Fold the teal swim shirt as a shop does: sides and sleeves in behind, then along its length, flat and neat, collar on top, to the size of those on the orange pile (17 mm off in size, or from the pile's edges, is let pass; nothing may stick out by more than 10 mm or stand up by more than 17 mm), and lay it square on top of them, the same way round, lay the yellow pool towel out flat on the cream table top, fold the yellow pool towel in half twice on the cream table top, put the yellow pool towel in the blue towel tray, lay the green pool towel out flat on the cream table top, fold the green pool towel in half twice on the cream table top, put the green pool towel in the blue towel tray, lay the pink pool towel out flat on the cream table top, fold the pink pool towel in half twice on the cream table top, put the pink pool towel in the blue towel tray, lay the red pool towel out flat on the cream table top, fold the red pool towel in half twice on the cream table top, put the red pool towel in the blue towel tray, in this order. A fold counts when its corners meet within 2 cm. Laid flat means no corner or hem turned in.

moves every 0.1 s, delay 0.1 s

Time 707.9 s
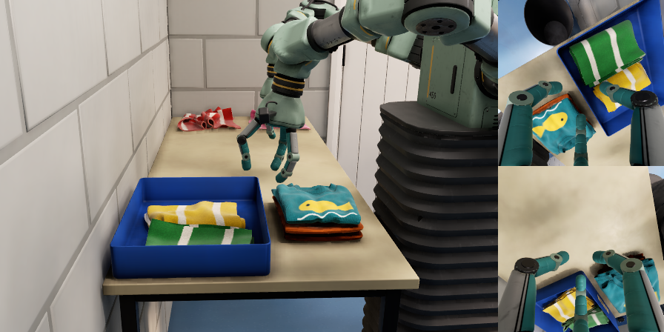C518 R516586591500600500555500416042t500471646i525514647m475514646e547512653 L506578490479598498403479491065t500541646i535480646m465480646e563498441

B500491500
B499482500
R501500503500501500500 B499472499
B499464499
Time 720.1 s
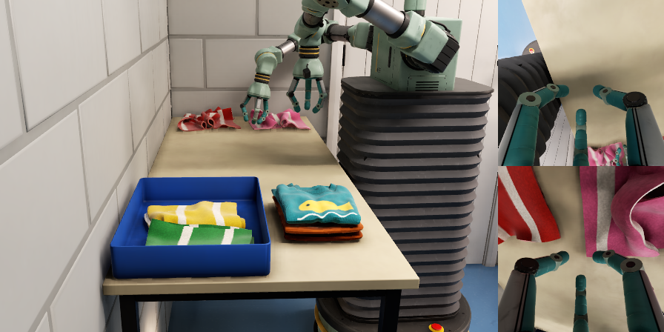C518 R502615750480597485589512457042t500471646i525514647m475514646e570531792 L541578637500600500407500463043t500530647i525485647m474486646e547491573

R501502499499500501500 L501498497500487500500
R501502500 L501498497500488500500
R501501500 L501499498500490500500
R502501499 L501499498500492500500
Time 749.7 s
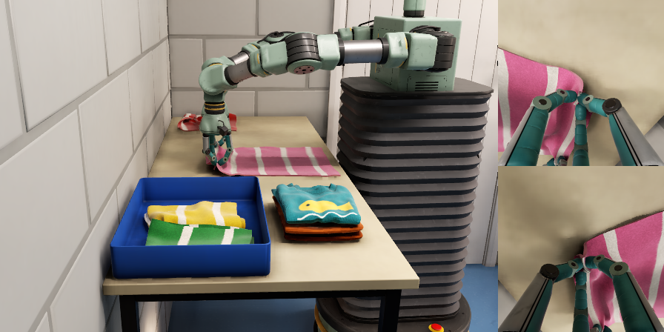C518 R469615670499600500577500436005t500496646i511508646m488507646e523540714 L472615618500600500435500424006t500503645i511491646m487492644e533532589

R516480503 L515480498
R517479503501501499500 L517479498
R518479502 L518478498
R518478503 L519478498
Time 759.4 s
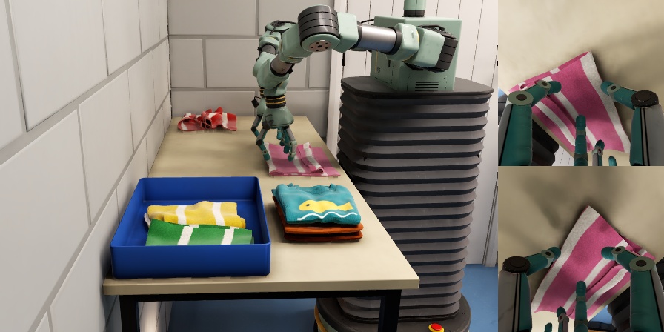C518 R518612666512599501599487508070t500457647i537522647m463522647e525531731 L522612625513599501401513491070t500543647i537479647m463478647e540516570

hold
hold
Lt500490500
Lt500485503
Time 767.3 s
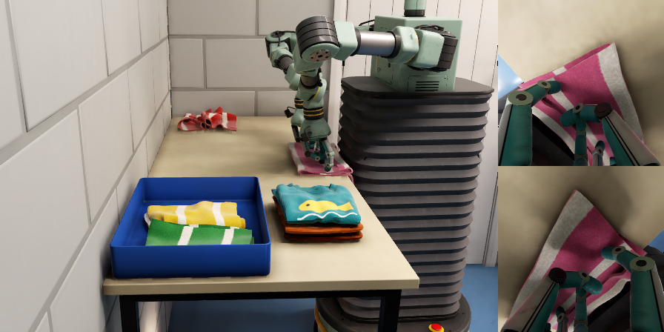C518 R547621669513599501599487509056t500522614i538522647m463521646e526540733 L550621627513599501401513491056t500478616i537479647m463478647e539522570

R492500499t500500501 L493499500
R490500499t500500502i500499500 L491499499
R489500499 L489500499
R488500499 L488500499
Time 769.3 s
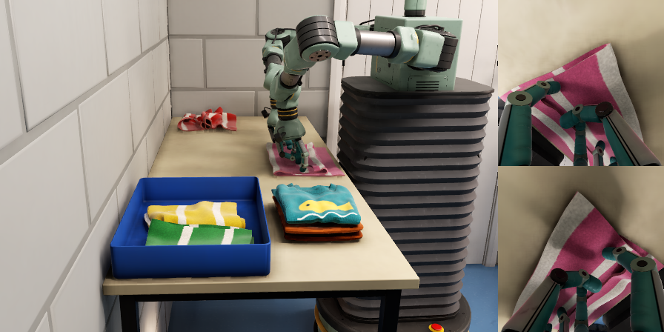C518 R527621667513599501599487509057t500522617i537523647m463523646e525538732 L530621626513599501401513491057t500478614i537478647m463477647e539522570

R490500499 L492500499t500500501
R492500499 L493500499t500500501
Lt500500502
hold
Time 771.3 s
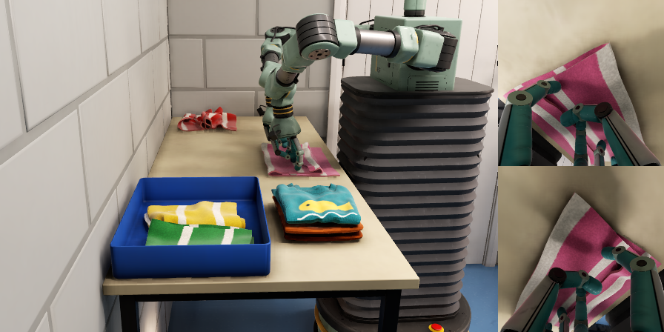C518 R523619667512599501599488509056t500521614i538522647m463522646e525536731 L527619625513599501401513491056t500478617i537479647m462478647e539521570

R508499500 L508499501t500500497
R512499501t500500501 L512499501
R515499502t500500501 L515499501
R517499502t500500502 L516499502
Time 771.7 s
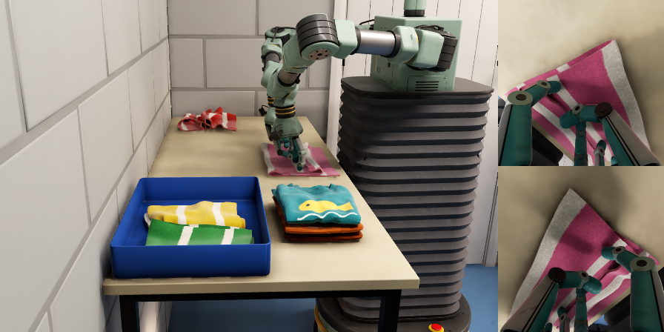C518 R525619667512599501599488509056t500521615i538522647m463522646e525536731 L529619625513599501401513491056t500478614i537479647m462478647e539521570

R518499502t500500502 L518499502
R519499502 L518499502
R519499502t500500498 L519499502t500500501
R519499502t500500497 L518499502
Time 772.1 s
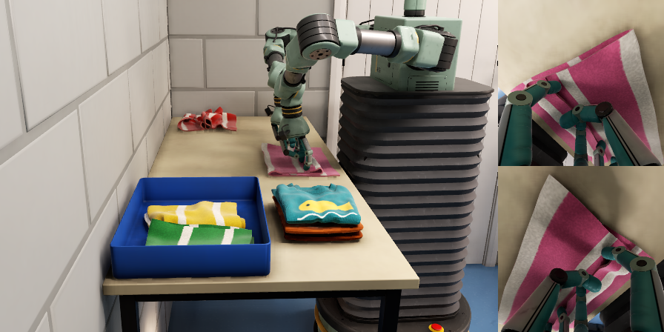C518 R531619667512599501599488509056t500521617i538522647m463522646e526537732 L535619626512599501401512491056t500478614i537479647m462478647e539521569

R518499502 L517499502t500500501
R515499501 L516499501t500500502
R513499501 L514499501
R509499501 Lt500501502
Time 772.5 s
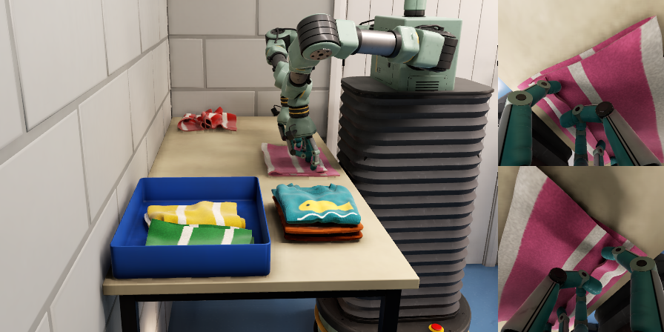C518 R536620668512599501599488509056t500521614i538522647m463522646e526538733 L540619626512599501401512491056t500478616i537479647m462478647e539521569

hold
Lt500500498
Rt500500501 Lt500500497
hold
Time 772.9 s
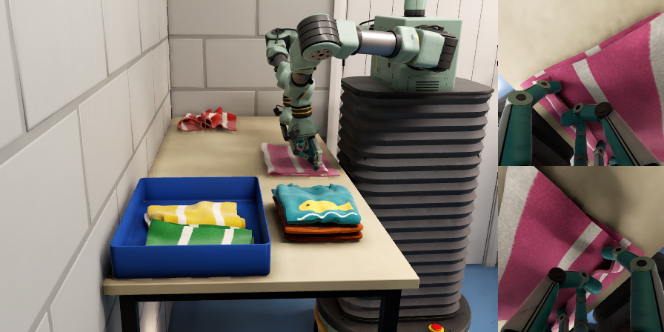C518 R537620668512599501599488509056t500521614i538522647m463522646e526538733 L541619626513599501401513491056t500479616i537479647m462478647e539521568

Rt500500502
hold
R503499500t500500502 L503499500
R506499500 L505499501
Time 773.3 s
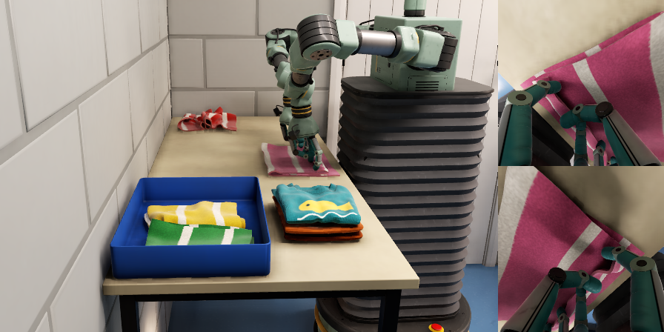C518 R537620668512599501599487509056t500521616i538522647m463522646e526538733 L541619626513599501401513491056t500479614i537479647m462478647e539521568

R509499501t500500498 L508499501
R513498501t500500497 L511499501t500500501
R515498502 L514499501
R517499502 L515499501t500500502
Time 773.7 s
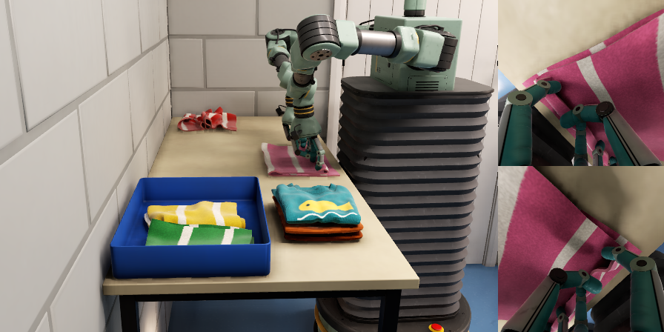C518 R540620668512599501599488509056t500522614i538522647m463522646e526538733 L543620627513599501401513492056t500479614i537479647m462478647e539521568

R517499502 L515499502
R517499502 L515499502t500500502
R516499501 L514499502
R515499501 L513499501t500500498e499499503
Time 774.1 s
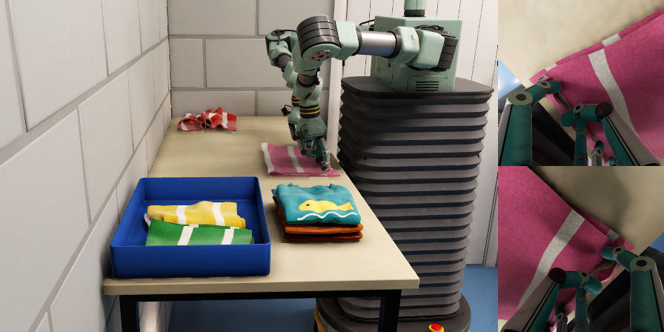C518 R545619669512599501599488509056t500522614i538522647m463522646e526539733 L548620627513599501401513491056t500479617i537479647m462478647e539522568

R511499501t500500501 L510499501t500500497
R507499501
Rt500500502 L504499500
Rt500500502
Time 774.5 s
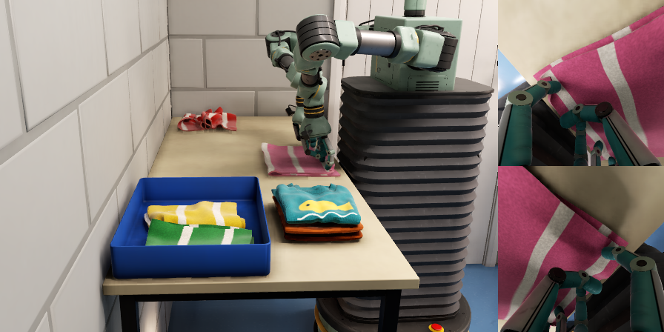C518 R548619669512599501599488509056t500522615i538522647m463522646e526540733 L551620627513599501401513491056t500479614i537479647m462478647e539521569

Rt500500502
hold
Rt500500498
R502498500t500500497 L502498500t500500501
R503497500 L503497500
R504496500 L504495501t500500502
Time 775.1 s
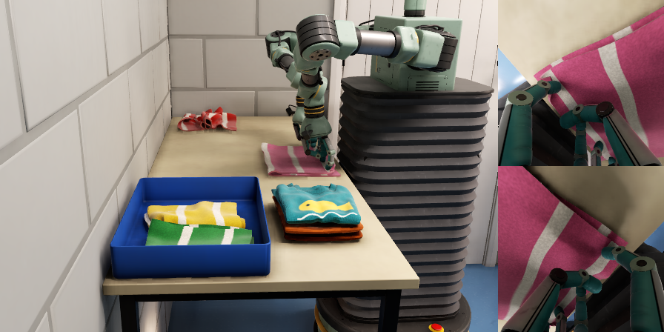C518 R548619669512599501599487509056t500522615i538522647m463522646e526540733 L551620627513599501401513492056t500479614i537479647m462478647e539521569

R506494500 L505494501
R507494501 L506494501t500500502
R509495501 L508496501
R509497501t500500501 L509497501t500500498
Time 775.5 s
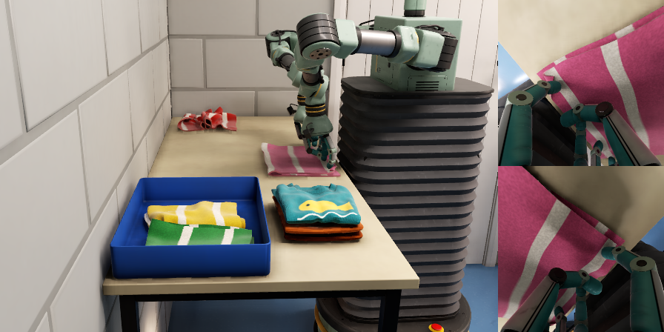C518 R550618669512599501599488508056t500522614i538522647m463522646e526539733 L552618627513599501401513491056t500479616i537479647m462478647e539520569

R510498501 L510498501t500500497
R511500501t500500501 L510499501
R511501501t500500501 L510501501
R510503501t500500502 L509503501
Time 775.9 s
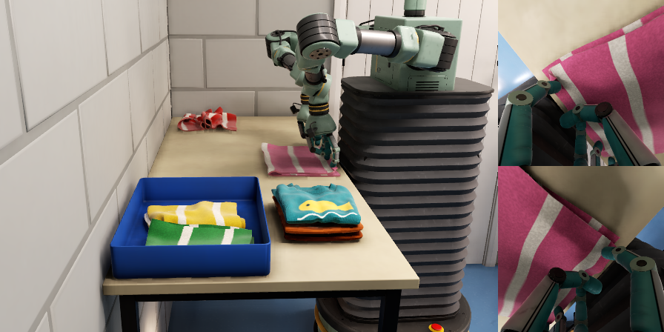C518 R552618669512599501599488508056t500522615i538522647m463522646e526540732 L555618628513599501401513491056t500479614i537479647m462478647e539521569

R508504501t500500502 L508504501
R507504501 L507504501
R506503501t500500498 L506504500t500500501
R505502500t500500497 L506503500
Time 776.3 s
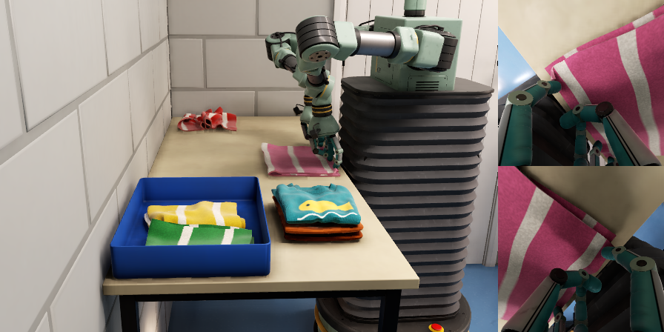C518 R555619669512599501599487508056t500522617i538522647m463522646e526541732 L557619628513599501401513492056t500479614i537479647m462478647e539522570

R504501500 Lt500500501
Lt500500501
Lt500500502
Lt500500502
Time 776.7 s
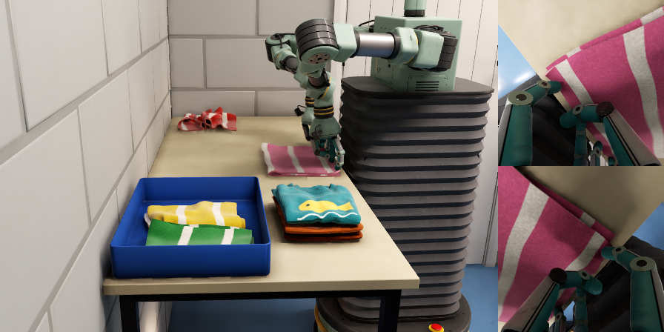C518 R556620669512599501599488509056t500522614i538522647m463522646e526542732 L558620628513599501401513491056t500478615i537479647m462478647e538523570

hold
Rt500500501 Lt500500498
R500496500t500473524i490494500m510494500 L501497500t500527522i489506500m512507500
R499490500t500449532i492496500m508496500 L500494500t500551529i493504500m508505500
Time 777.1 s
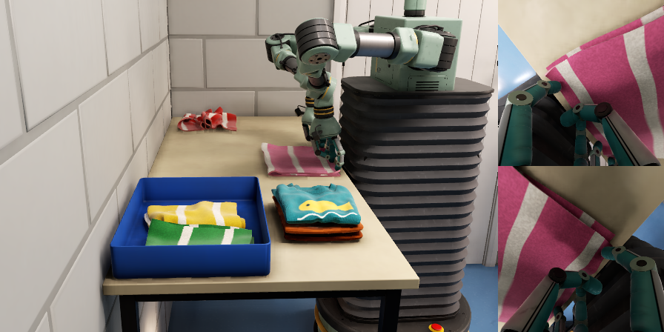C518 R556620669512599501599487509056t500521615i537522647m463522646e526542732 L558620628513599501401513492055t500479616i537479647m463478647e538523570

R498483500499499501500t500452527m506496500 L500490500t500548526
R497477500499498501500t500468512i498499500 L500487500t500533511
R496476500499497501500t500486503 L500484500t500514503
R495478499499496500500 L499482500500500501500t500507502
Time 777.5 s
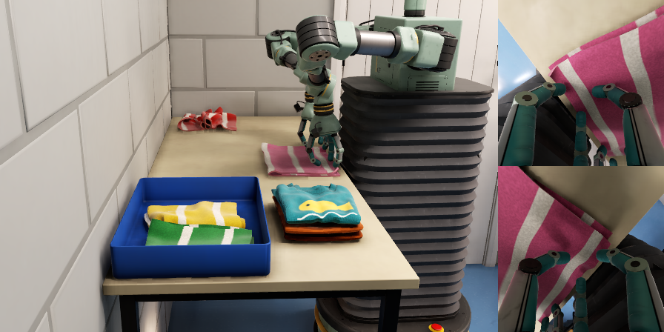C518 R555615669512599501599488510050t500471646i530518647m470517647e526539732 L558617628513599501401513491050t500530646i530483647m470483647e539522570

R495481499499495500500 L498482500t500502500
R495484499499493500500t500498500 L497483500t500502499
R494486499499491501500 L496484500500499500500
R494487499499489501500t500499500e500483499 L494485499500498501500
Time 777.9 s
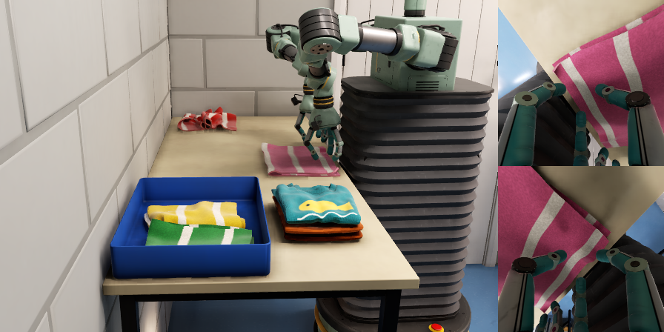C518 R553609669512599500598489516053t500466647i530518647m470517647e526534733 L557612628512599501401512491053t500534647i530483647m470483647e540517568

R494487498499487501500 L492486498499497501500e504486497
R494487497498485502500 L489486497499495501500
R495488496498482502500 L487486496499493501500
R495489497498481502500 L485487495499491502500
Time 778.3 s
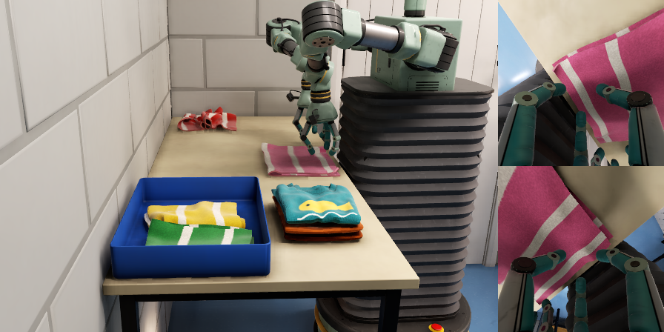C518 R551606668510600500595490530053t500466647i530518647m470517647e525529733 L554608627511599501401511488053t500535646i530483647m470483647e541513567

R495490496498479502500 L482487494499489502500
R495491496498478502500 L481488493499488502500
R495492495498476502500 L479488493499487502500
R496492495498476502500 L478489493498486503500
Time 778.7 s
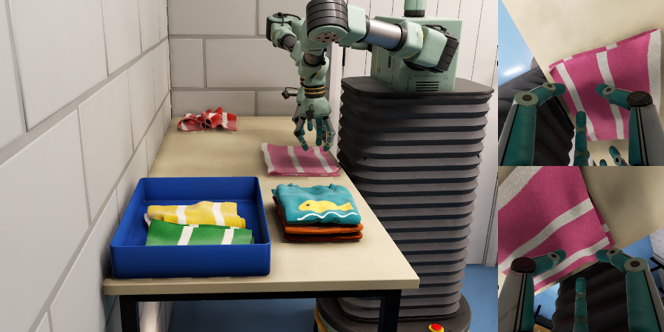C518 R549603667508600500586493551053t500466647i530518647m470517647e525524731 L548604625509600501403509476053t500535646i530483647m470483647e543510565

R496493495498476502500 L478490493498486503500
R498494496498477502500 L478492493498486503500
R498495496499478502500 L479493493499486502500
R499495496499479502500 L480494493499487502500
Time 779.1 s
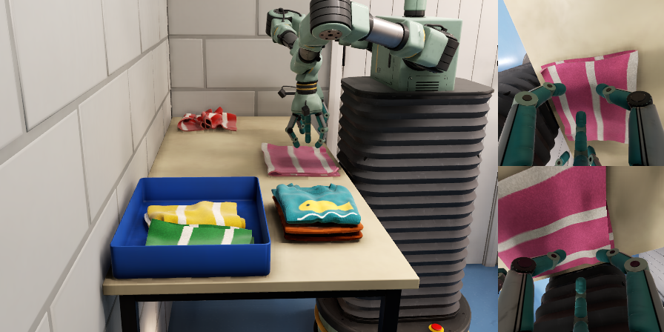C518 R547601666506600500569496572053t500466647i530518647m470517647e525521729 L540601623506600500408506461053t500535646i530483647m470483647e545508562

R500495496499479501500 L482494494499488502500
R500495495499479501500 L482494494499489502500
R500495495499480501500 L482495495499489502500e501497499
R500496495499480501500 L482495495500489502500e501498500
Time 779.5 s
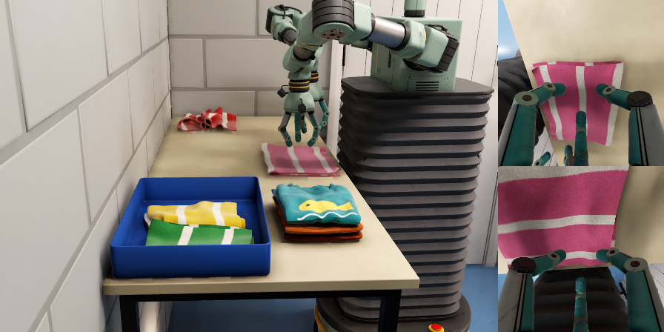C518 R547600664504600500551498586053t500466647i530518647m470517647e525518727 L534600621504600500414504449053t500535646i530483647m470483647e546508561

R500496496499481501500 L483496495500489502500
R501497496499481502500 L484496495500489501500
R501497496499482502500 L484496495499490501500
R501497495499482501500 L485497496499491501500
